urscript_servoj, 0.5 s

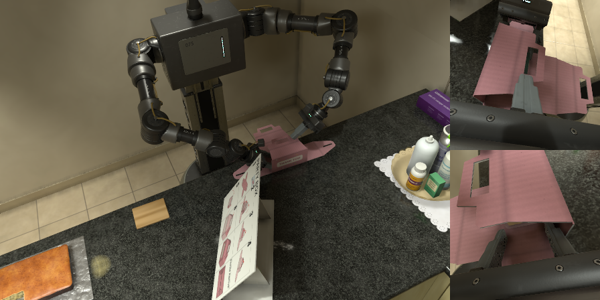R joints 78 11 -105 80 -23 9 -110, 553 107 17, 3 77 -63, 100 -3 0, 60. L joints 99 50 -124 97 -22 35 -122, 532 216 96, -2 -76 -65, -100 3 0, 0. Torso joints 786. Camera 1531 -329 1217, -67 17 -72, 34 93 -10
servoj([1.3528, 0.1998, -1.8333, 1.3877, -0.4034, 0.1643, -1.9170]) # right
rq_move(116) # right
servoj([1.7257, 0.8746, -2.1609, 1.6996, -0.3827, 0.6068, -2.1209]) # left
rq_move(255) # left
set_torso([0.786])

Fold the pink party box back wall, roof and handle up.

servoj([1.3510, 0.1954, -1.8378, 1.3800, -0.4081, 0.1644, -1.9175]) # right
servoj([1.7242, 0.8715, -2.1620, 1.6880, -0.3836, 0.6152, -2.1238]) # left
